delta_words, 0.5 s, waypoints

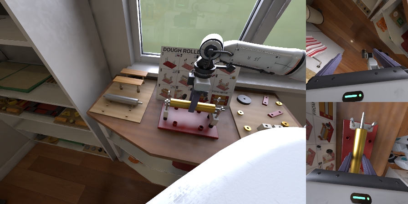R 176 391 366, 0 100 0, -21 0 -98, 39. L -439 298 0, 0 100 0, 80 0 61, 128. Head -30 45. Camera 1361, 0 71 71, 100 0 0

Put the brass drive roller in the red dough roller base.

R down 26 near 1 tipaway 0 close 39 L right 0 E501500
